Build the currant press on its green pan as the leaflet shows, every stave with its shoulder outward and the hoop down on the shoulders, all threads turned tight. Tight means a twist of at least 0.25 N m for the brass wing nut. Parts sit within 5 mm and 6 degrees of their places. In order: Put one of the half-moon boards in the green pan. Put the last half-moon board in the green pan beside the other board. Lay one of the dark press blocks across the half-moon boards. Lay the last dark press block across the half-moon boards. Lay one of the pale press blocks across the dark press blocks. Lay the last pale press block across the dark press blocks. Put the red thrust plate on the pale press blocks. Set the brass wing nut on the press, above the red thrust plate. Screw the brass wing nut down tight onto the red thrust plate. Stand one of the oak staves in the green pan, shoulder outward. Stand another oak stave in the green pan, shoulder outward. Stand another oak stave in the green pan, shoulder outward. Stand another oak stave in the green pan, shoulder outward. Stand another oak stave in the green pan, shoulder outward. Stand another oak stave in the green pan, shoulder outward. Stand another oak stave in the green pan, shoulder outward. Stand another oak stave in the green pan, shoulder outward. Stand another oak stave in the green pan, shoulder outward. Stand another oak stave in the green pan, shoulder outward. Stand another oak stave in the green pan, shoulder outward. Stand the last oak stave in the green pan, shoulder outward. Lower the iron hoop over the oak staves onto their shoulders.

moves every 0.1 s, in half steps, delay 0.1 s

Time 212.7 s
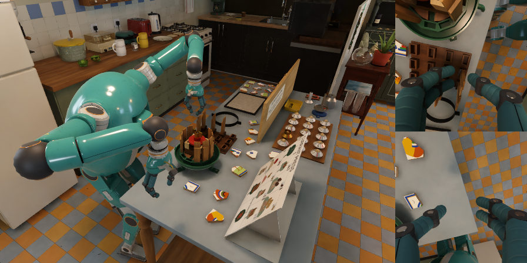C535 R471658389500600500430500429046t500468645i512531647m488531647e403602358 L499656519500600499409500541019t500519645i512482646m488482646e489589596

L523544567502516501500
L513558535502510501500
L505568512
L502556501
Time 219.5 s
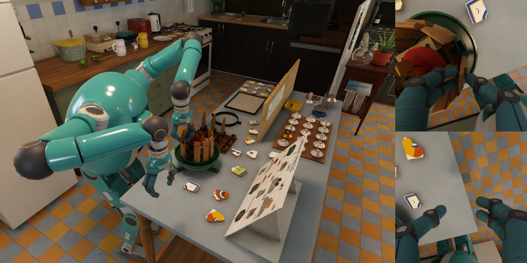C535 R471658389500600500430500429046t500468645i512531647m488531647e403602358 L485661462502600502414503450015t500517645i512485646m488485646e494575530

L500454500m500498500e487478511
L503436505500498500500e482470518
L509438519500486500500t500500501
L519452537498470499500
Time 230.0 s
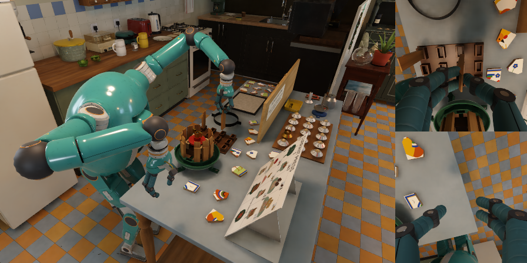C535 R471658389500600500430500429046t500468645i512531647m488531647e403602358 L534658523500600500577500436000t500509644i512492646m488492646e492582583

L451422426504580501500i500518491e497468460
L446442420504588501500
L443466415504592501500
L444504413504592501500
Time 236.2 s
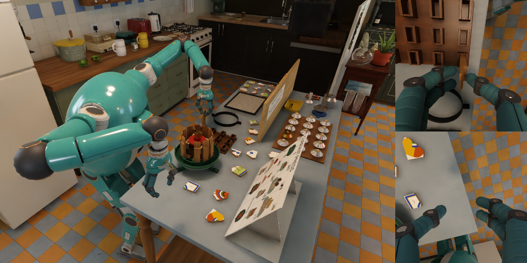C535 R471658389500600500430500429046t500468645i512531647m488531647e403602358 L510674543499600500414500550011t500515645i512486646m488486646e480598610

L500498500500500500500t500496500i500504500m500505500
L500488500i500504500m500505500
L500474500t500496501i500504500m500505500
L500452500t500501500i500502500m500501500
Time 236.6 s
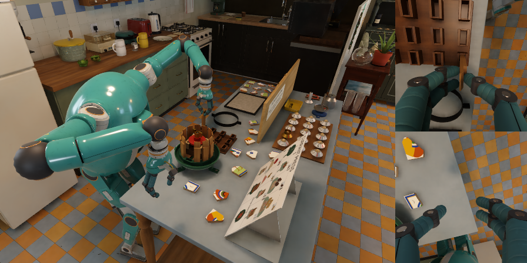C535 R471658389500600500430500429046t500468645i512531647m488531647e403602358 L510673543500600500414500551004t500512645i512490647m488491647e480598610

L499430496500498500500t500492496i500506497m500506497
L495420476500488500500t500482490i500513493m500513493
L491418452500476500500t500476486i500518491m500518490
L488420432502464501500e531456449
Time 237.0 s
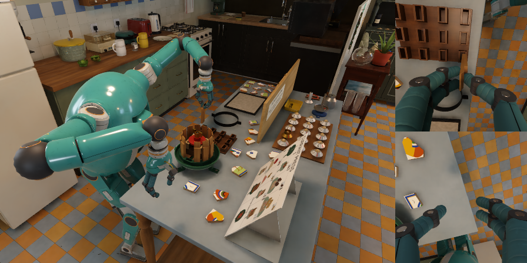C535 R471657389500600500430500429046t500468645i512531647m488531647e403602358 L509660541500600500412500547001t500510645i512492646m488493646e478595609

L484422418502458501500t500478488m500518491
L481422413502456501500
L481424413501456498500
L482426412501454498500e521446419
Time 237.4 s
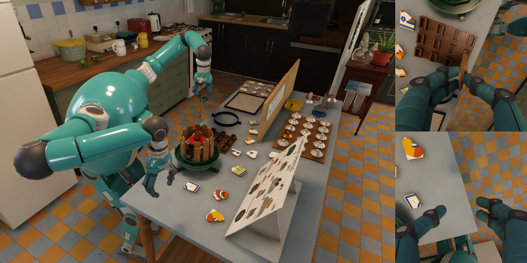C535 R471658389500600500430500429046t500468645i512531647m488531647e403602358 L506642525500600501402499520000t500510644i512492646m488493646e486585596

L481432407501452498500e515444413
L480440403501450498500e510446407
L479448400501448498500e505452404
L478458396501444498500e498456398
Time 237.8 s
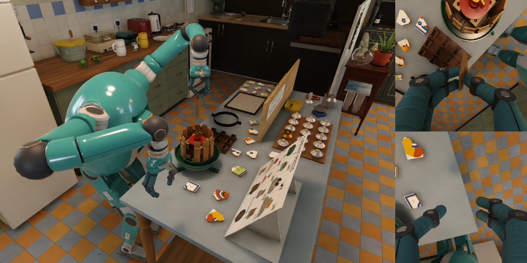C535 R471657389500600500430500429046t500468645i512531647m488531647e403602358 L501626502501600503402501479000t500509644i512492646m488493646e490570571

L477472391501442498500e493462392
L478484388499442498500e486466390
L476494387499442496500e480474388
L477506390499442496500e477486390
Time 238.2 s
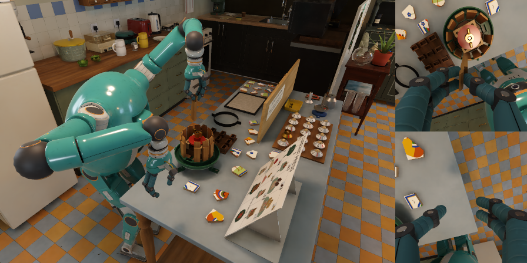C535 R471657389500600500430500429046t500468645i512531647m488531647e403602358 L497621481501600504417503445000t500509644i512492646m488493646e488564553

L477514398499446496500e475494397
L483536420499458498500e486506419
L488562447499472498500e499514446
L495590474498486499500e513524468
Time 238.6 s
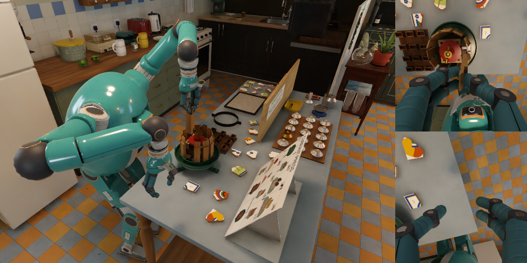C535 R471658388500600500430500429046t500468645i512531647m488531647e403602358 L492626458502600505446505416000t500509644i512492646m488493646e484564528

L498604491e521528483
L500602500e524532488
L500580500
L500558500
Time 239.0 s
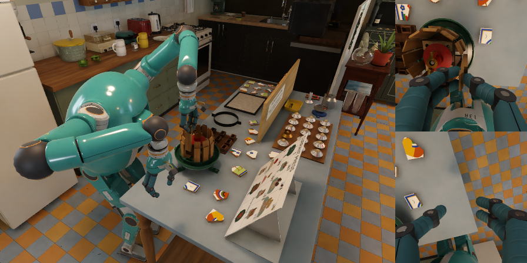C535 R471658389500600500430500429046t500468645i512531647m488531647e403602358 L491648456501600505449505414000t500509644i512492646m488493646e488570525

L500532500
L500516500
hold
hold
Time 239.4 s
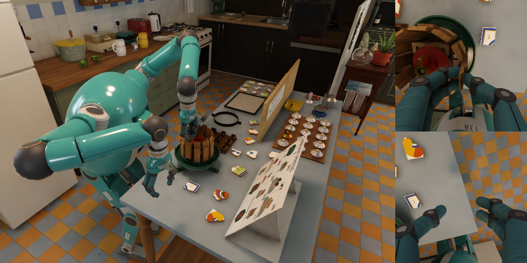C535 R471657389500600500430500429046t500468645i512531647m488531647e403602358 L491654456502600505449505414000t500509644i512492646m488493646e489572524

L499508502502502499500
L499518502502504499500
L499520502502504499500
L500516500
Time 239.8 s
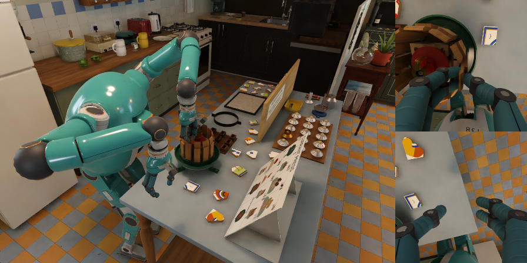C535 R471658389500600500430500429046t500468645i512531647m488531647e403602358 L491657456502600506448506415000t500509644i512492646m488493646e490573524

L500508500
hold
hold
L500508500
L500514500
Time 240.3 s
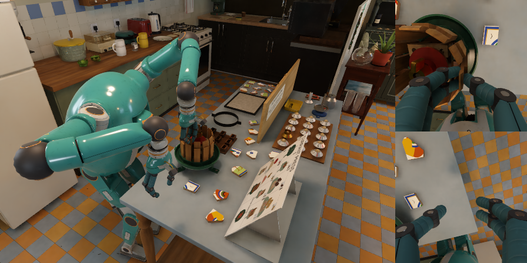C535 R471658389500600500430500429046t500468645i512531647m488531647e403602358 L491658456503600506447507415000t500509644i512492646m488493646e490573523

L500518500
L500516500
hold
L500502500
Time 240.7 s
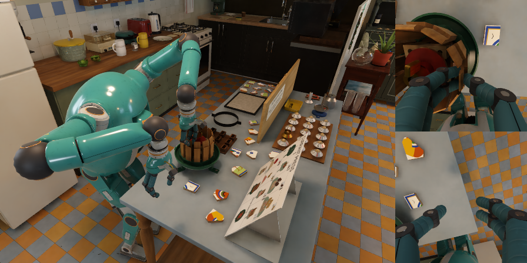C535 R471658389500600500430500429046t500468645i512531647m488531647e403602358 L491662456503600506447507415000t500509644i512492646m488493646e491575522

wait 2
Lt500489495i500509496m500509496
L500500500t500501500i500501500m500501500
Lt500501500i500499500m500499500
Lt500502500i500497500m500497500
Lt500503500i500496500m500496500
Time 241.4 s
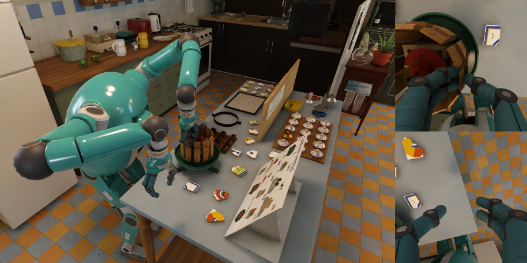C535 R471658389500600500430500429046t500468645i512531647m488531647e403602358 L491662456503600506447507415004t500512644i512491646m488491646e491575522

L500498500t500506500i500493500m500492500
L500490500t500506500
L500476500t500504500
L500452500t500502501e487478509
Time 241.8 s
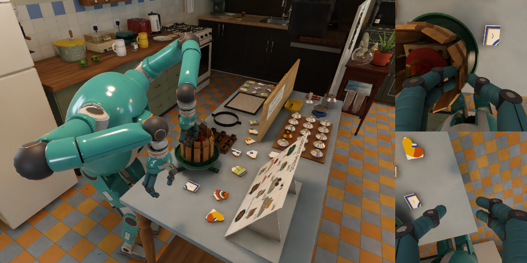C535 R471658389500600500430500429046t500468645i512531647m488531647e403602358 L491660456503600506447507415016t500517645i512484646m488484646e490575522

L503434505e483470516
L509434521500504500500i500499500m500499500
L517450542499508502500
L533472568499514502500
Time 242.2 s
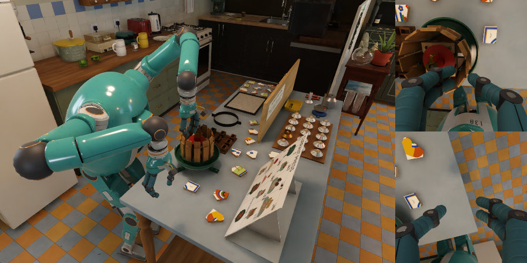C535 R471658389500600500430500429046t500468645i512531647m488531647e403602358 L492647459503600506446507416019t500519645i512483646m488483646e488569527

L543494591499518502500
L548504603501520502500e519504601
L549506605499522502500e512508603
L547508605499522502500e510516605
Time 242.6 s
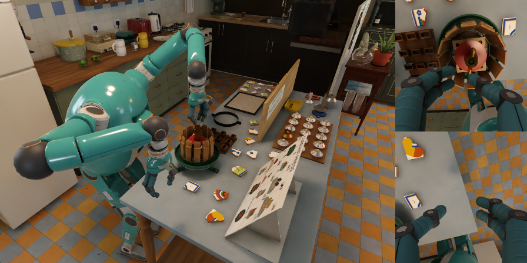C535 R471657389500600500430500429046t500468645i512531647m488531647e403602358 L502645479502600505435505424019t500519645i512483646m488482646e492569546

L548512607501522502500e506524602
L549516605501522502500e499526599
L547524605499522502500e496534595
L546530602500522500500e491536589
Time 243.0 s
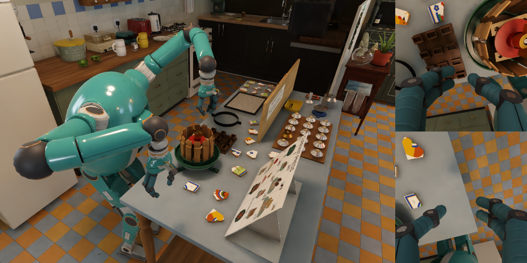C535 R471658389500600500430500429046t500468645i512531647m488531647e403602358 L512649502501600503423503436019t500519645i512483646m488482646e493574568

L546536601500522500500e487536582
L545542598499520502500e485538573
L545546598499520502500e483538566
L543552596500520500500
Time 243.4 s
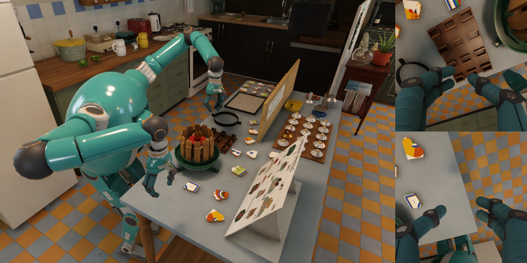C535 R471658389500600500430500429046t500468645i512531647m488531647e403602358 L522657524501600502414502449019t500519645i512483646m488482646e491582587

L542556593500520500500
L541560591499518502500
L541564589499518502500
L542566587500518500500
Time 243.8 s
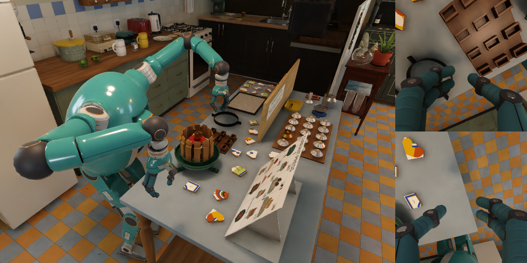C535 R471658389500600500430500429046t500468645i512531647m488531647e403602358 L531670544500600501407500462019t500519645i512483646m488482646e487591599

L540566586500520500500e488526526
L538564586500520500500e492526521
L538562584498518499500e496524515
L534554572498514499500
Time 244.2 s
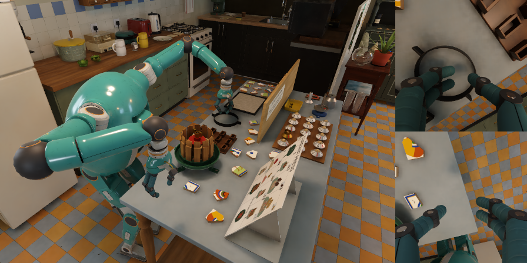C535 R471658389500600500430500429046t500468645i512531647m488531647e403602358 L540684563500600501403500476019t500519645i512483646m488482646e485598605

L525542557500512500500
L513534533
L507524512
L501512502501502498500
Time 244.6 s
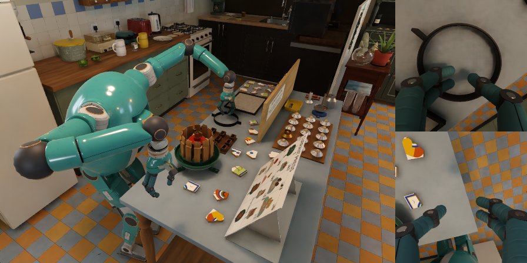C535 R471658389500600500430500429046t500468645i512531647m488531647e403602358 L545693573499600500402499483019t500519645i512483646m488482646e486602606

hold
L500500500500500500500
hold
hold
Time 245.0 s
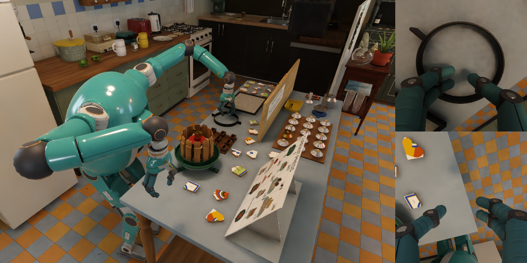C535 R471658389500600500430500429046t500468645i512531647m488531647e403602358 L545694574500600500401500483019t500519645i512483646m488482646e486603606

hold
Lt500513503i500487503m500487503
Lt500543502i500461503m500460503
Lt500565491i500433492m500434492
Lt500565480i500436485m500431481
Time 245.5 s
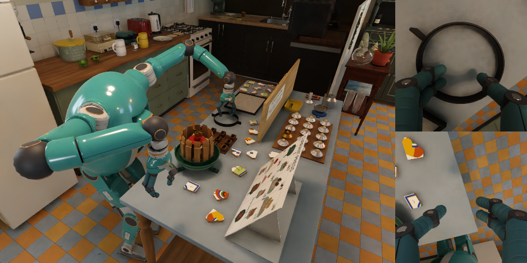C535 R471658389500600500430500429046t500468645i512531647m488531647e403602358 L545694573500600500401500483068t500545649i512459650m488459651e486603606

Lt500545478i500458484
Li500474484m500475484
Lt500509492
Lt500506494m500496496
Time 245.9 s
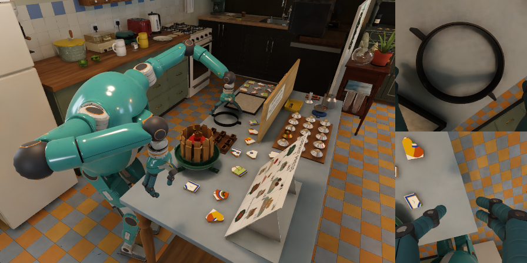C535 R471658389500600500430500429046t500468645i512531647m488531647e403602358 L545694573500600500401500483126t500599630i512403633m488400631e486603606

hold
Lt500497503i500504502m500504503
L500508500t500496503i500503503m500503503
L501520498501500498500t500497502i500503502m500504502
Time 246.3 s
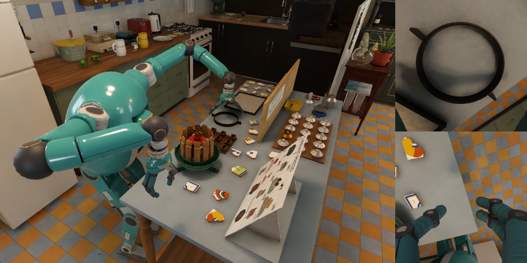C535 R471658389500600500430500429046t500468645i512531647m488531647e403602358 L545694573500600500401500483126t500600627i512401631m488400630e486603606

L501534498t500496503i500504503m500504503
L499542498t500491506i500509506m500508505
L500536500t500498502i500500499m500501501
L500524500t500503498m500498498
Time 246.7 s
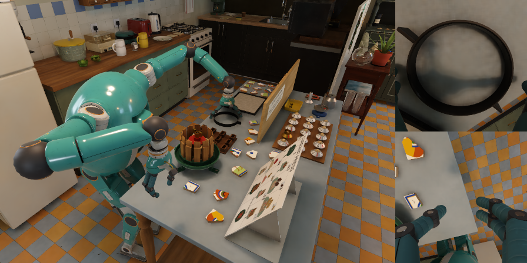C535 R471658389500600500430500429046t500468645i512531647m488531647e403602358 L545701573500600500401500483126t500593632i512406635m488406634e488605605

L500512500
Lt500503498
Li500498499
hold
Lt500496504i500505503m500505503
Lt500488510i500513509m500513509
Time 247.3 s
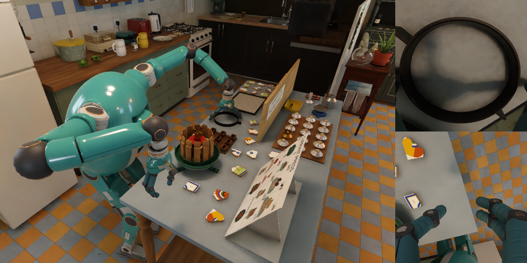C535 R471658389500600500430500429046t500468645i512531647m488531647e403602358 L545704573500600500401501483126t500598629i512403632m488403632e489606605

Lt500487510
Lt500492506i500510507m500510507
Lt500493504i500502501m500502501
Lt500491505i500508504m500508504
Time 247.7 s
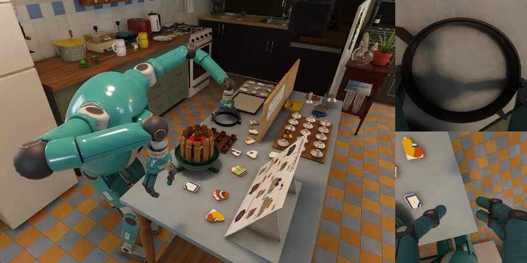C535 R471658389500600500430500429046t500468645i512531647m488531647e403602358 L545703573501600500401501483126t500587638i512413639m488413639e489606605

Lt500481508i500515506m500515506
Lt500477509i500520508m500520508
hold
Lt500476509i500520508m500520508
L500500500t500475509
L500492500i500521508m500521508
L500476500t500475509
L501448496500498500500
